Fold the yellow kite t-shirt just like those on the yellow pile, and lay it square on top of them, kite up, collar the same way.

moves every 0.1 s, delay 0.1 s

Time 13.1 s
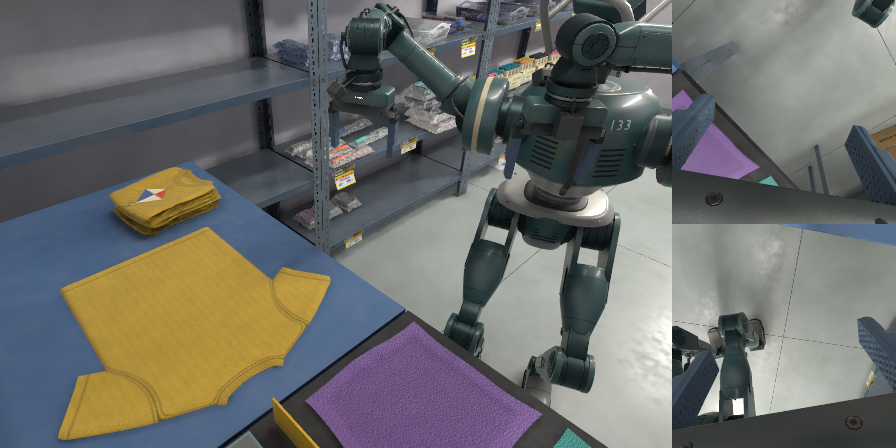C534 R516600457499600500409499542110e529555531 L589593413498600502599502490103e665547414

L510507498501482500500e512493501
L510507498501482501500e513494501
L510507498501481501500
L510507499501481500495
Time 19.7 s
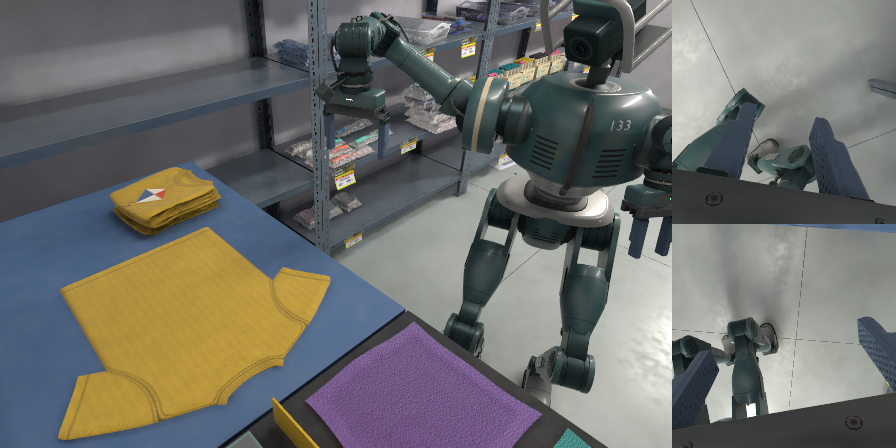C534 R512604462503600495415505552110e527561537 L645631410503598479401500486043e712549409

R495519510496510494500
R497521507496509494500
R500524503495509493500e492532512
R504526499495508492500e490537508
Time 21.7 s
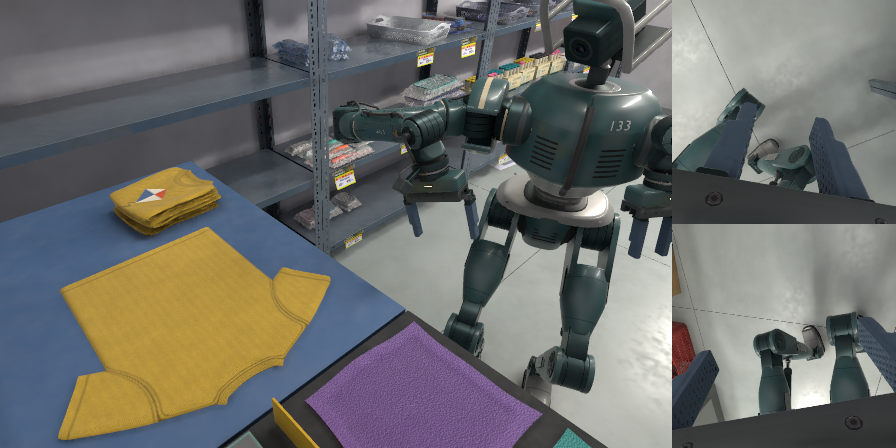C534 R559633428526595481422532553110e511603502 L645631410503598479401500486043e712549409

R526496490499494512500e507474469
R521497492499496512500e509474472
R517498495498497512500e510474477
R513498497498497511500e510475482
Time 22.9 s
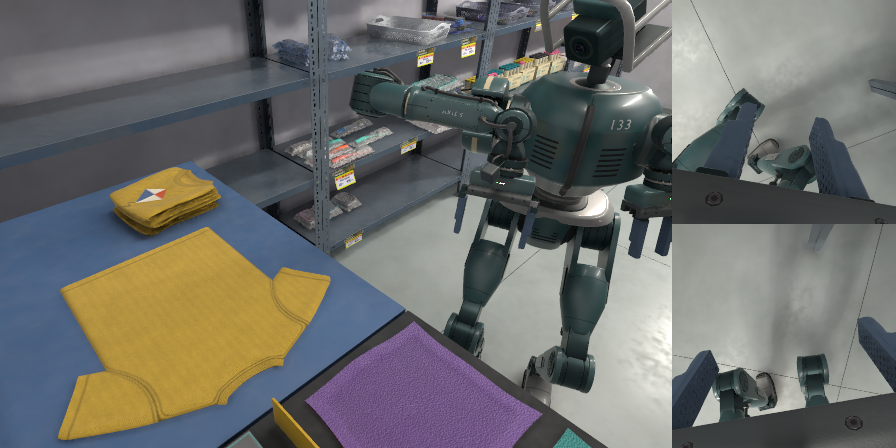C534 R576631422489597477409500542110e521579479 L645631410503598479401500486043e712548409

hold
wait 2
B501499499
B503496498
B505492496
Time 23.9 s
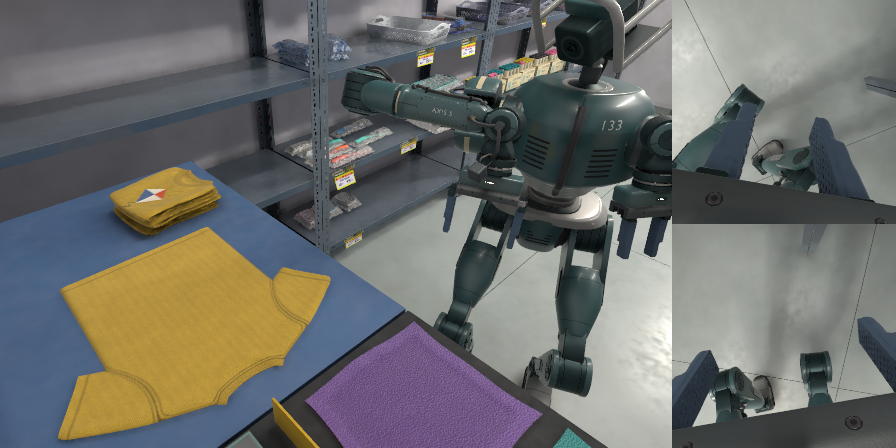C534 R569631423489597477410500544110e515578480 L638631409503598479401500488043e705549407

B516477488
B518473486
B520471485
B521469483
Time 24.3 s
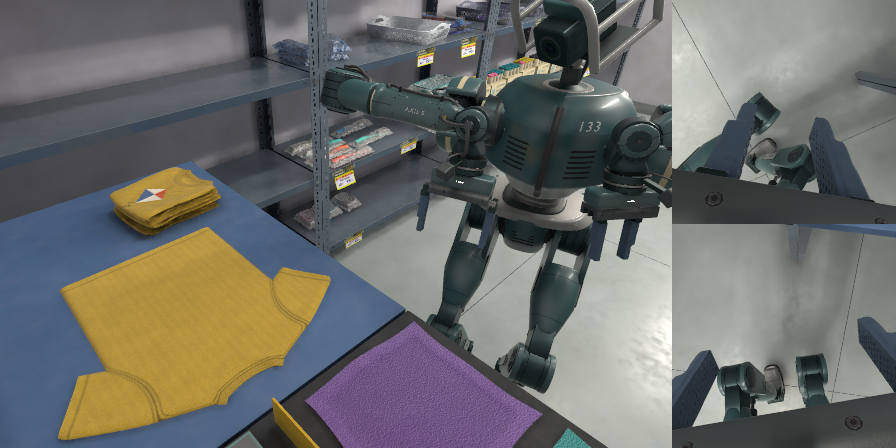C534 R555631424488597477412500547110e503578483 L624631408502598479400500491043e690549403

B523467482
B524465481
B525463481
B526461480
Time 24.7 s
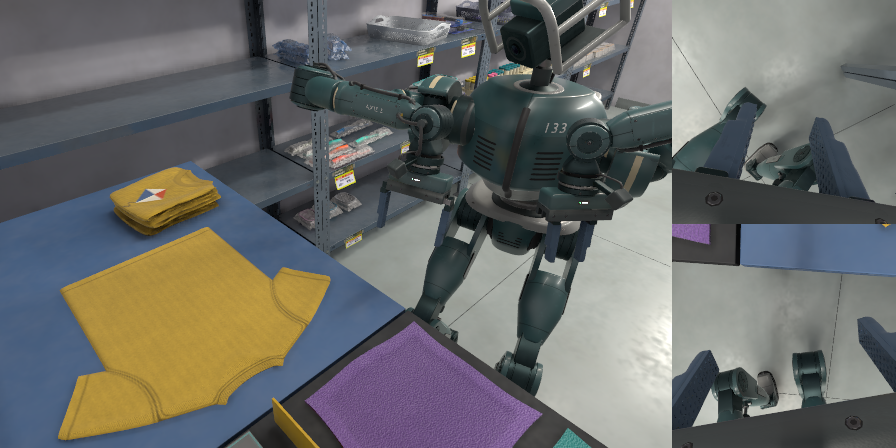C534 R535631426487597478414500552110e486578488 L602631406501598479400500496043e669549398

B526460479
B527460478
B527459478
B528459479
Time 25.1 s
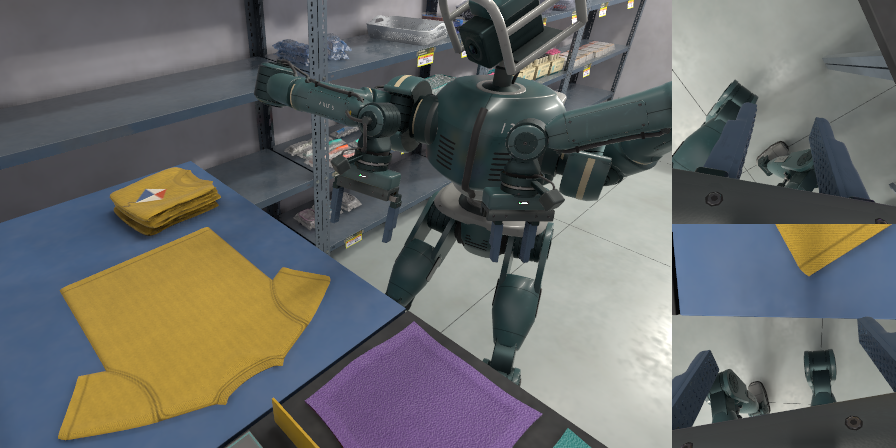C534 R511631430486597479418500557110e466578495 L577631406500598479400500503043e643549394

B528459479
B528459478
B527459478
B526460479
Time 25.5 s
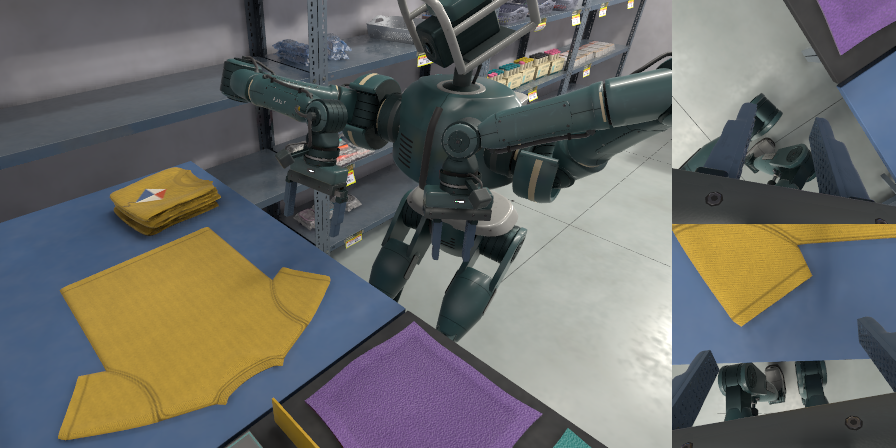C534 R486631435484597480422500562110e445578503 L551631408498598479400500509043e616549392

L500500500 B526462480
B525464481
B524465481
B522466482
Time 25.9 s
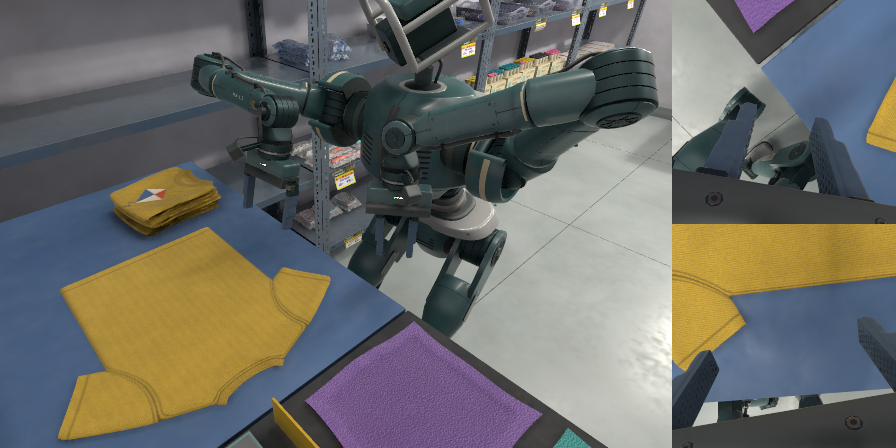C534 R463631442483597481425500567110e427578512 L526631411497598479401500515043e590549391

B521469484
B520471485
B518474486
B516477487
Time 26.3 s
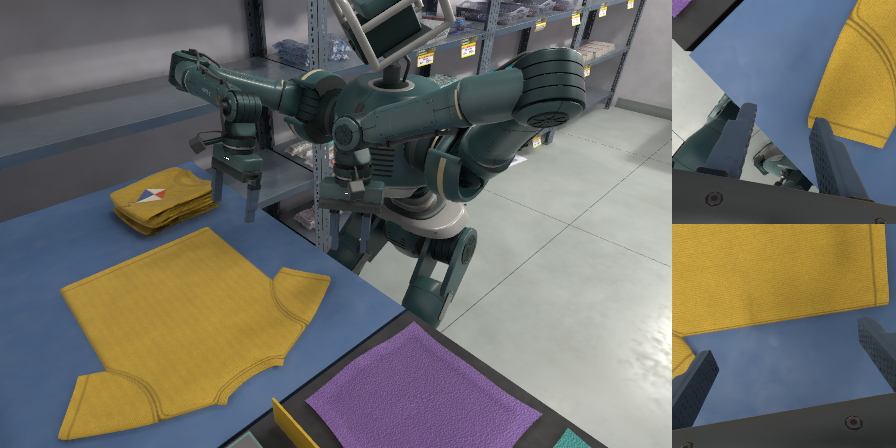C534 R445631449482597482429500570110e412578520 L506631414496598479402500520043e569549391

B514480489
B512483491
B510485493
B507489494
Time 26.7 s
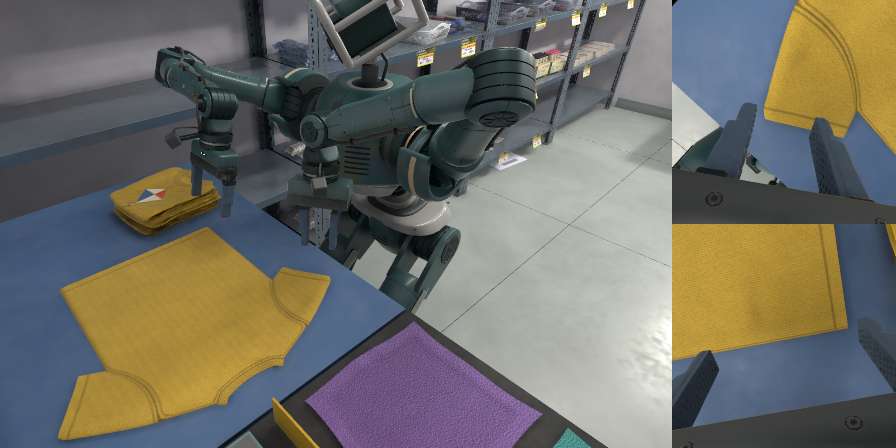C534 R432631454482597482431500573110e402578526 L492631417495598480403500523043e554549392

B505492496
hold
hold
hold
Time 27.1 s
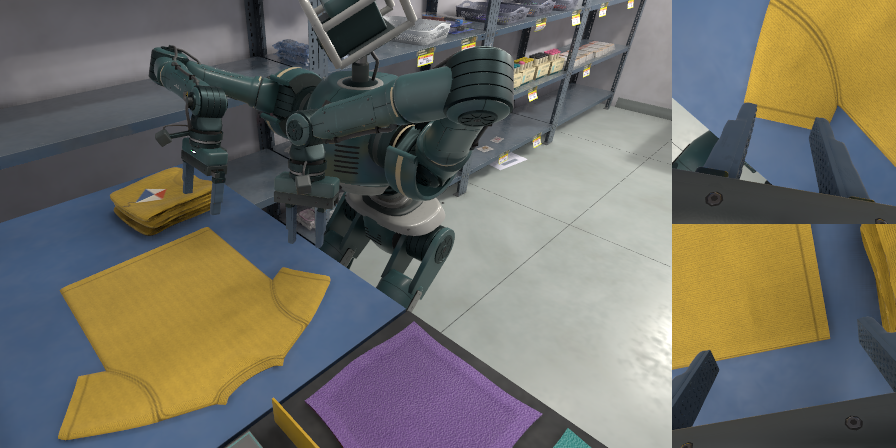C534 R428631456481597482432500573110e398578529 L487631419495598480403500524043e549549393

hold
hold
R500502501501500499494 L500502501501500500500
R500504503502500498479 L500505503502500499500
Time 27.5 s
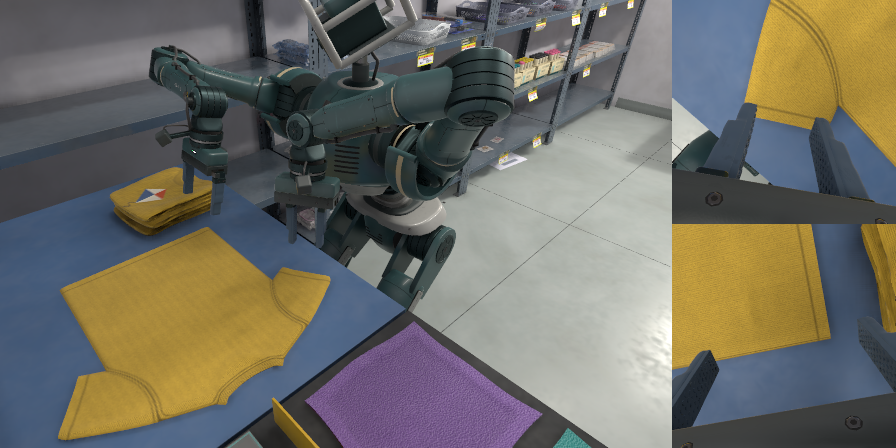C534 R428631456481597483432500573110e398578529 L487631419495598480403500524043e549549393

R500508505503500496500 L500510505504500499500
R500512506504500495473 L499514507506500499500
R500515506505500494500 L500516507507500498500
R500516506506500494475 L500517507507500498500
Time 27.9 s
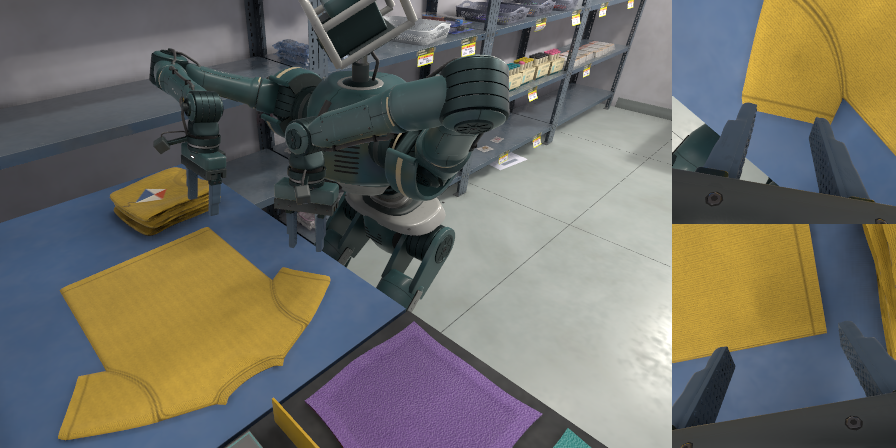C534 R428635458487598487432500573078e398580529 L487635421497599486403500524043e547551391

R500517506506501494500 L500518507507501498500
R500518505506500494477 L500518505507501498500
R501518503505500494500 L500518504506500499500
R501519502505500495500 L500518503505500499500
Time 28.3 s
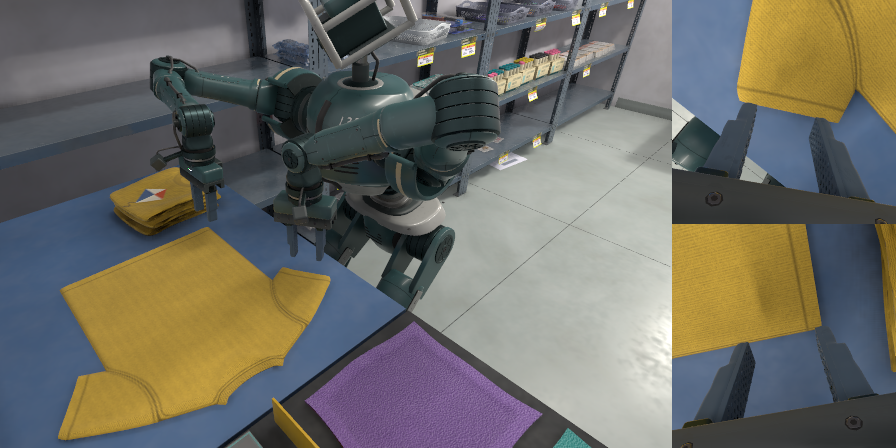C534 R428642460496600496432500573045e397584529 L487643423499600496403500525043e544555387

R501520502503500497500 L500518502
R500520501 L500518500
R500516501 L500514500501500500500
R500511500 L500509500
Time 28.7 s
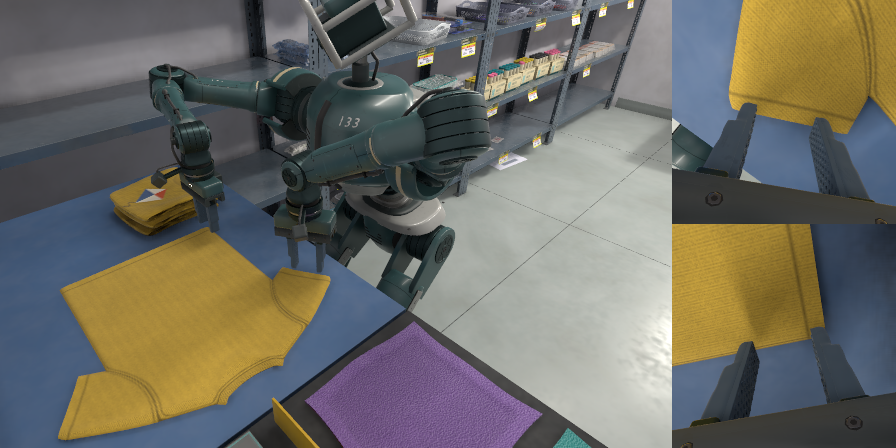C534 R428650461500600500432500573042e396589528 L487650424500600500403500525043e541559385

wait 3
R500500500
L500500500
R500501500 L500501500
R500503500 L500502500
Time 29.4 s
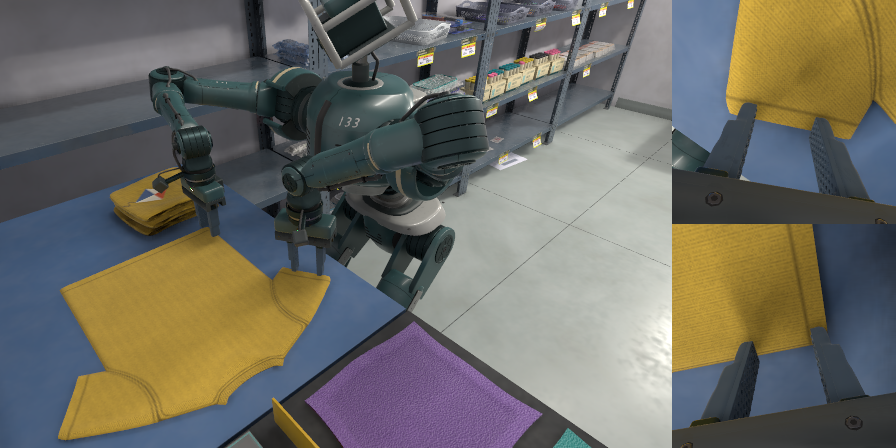C534 R428652461500600500432500573042e396590528 L487652424500600501403500525043e540561384

R500503500 L500503500
R500503500 L500503500
R500503500 L500503500
R500504500 L500503500
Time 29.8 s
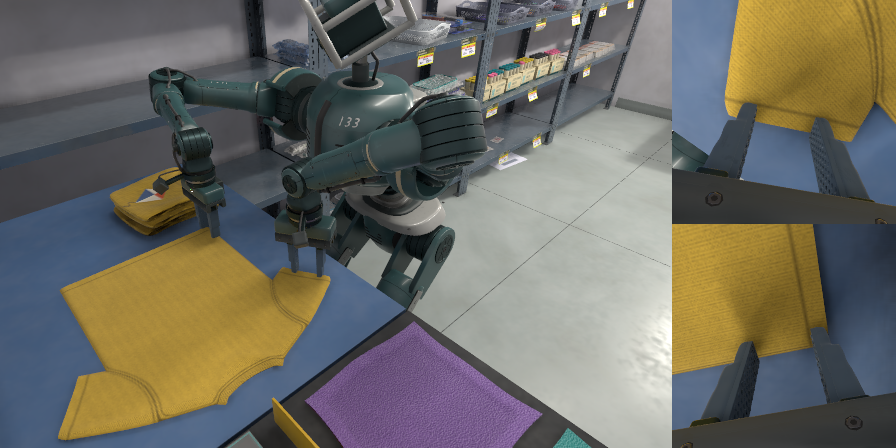C534 R428653461500600500432500573042e395591527 L487653424500600500403500525043e540561384

R500504500 L500503500
R500503500 L500502500
R500503500 L500502500
R500503500 L500503500
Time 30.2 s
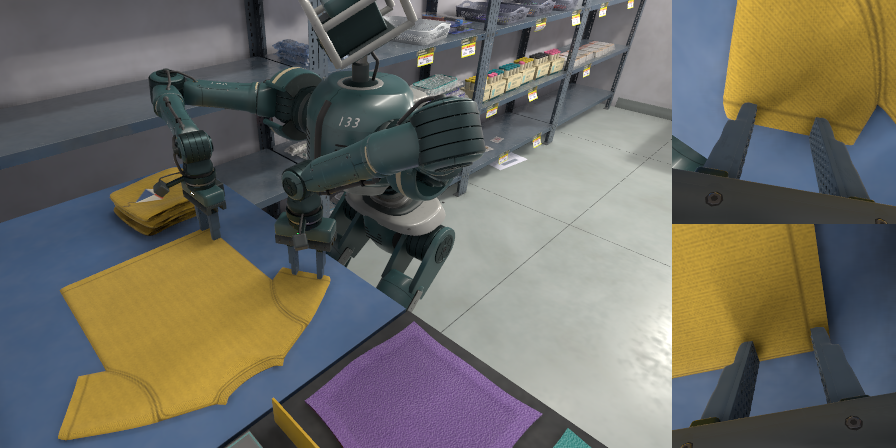C534 R428655461500600500432500574042e395591527 L487654424500600500403500525043e539561384

R500503500 L500503500
R500503500 L500502500
L500501500500500500497
L500501500500500500509
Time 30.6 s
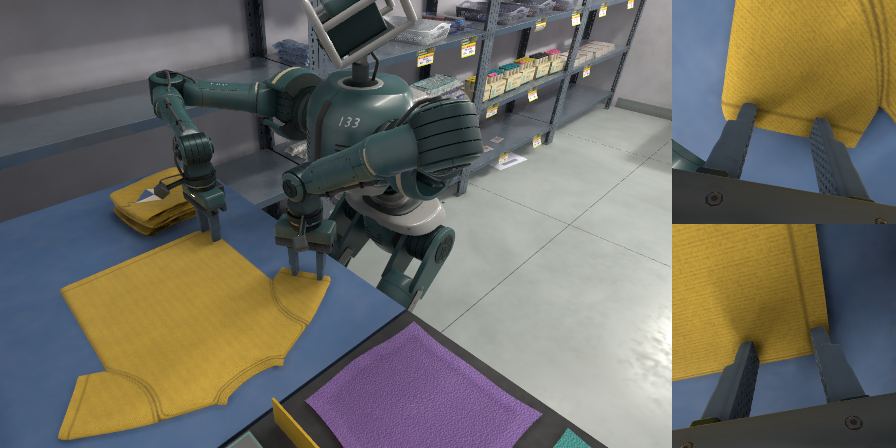C534 R428656461500600500432500574042e395592527 L487655424500600501403500525043e538562384

hold
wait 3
R500501500
R500502500 L500501500
R500503500 L500503500
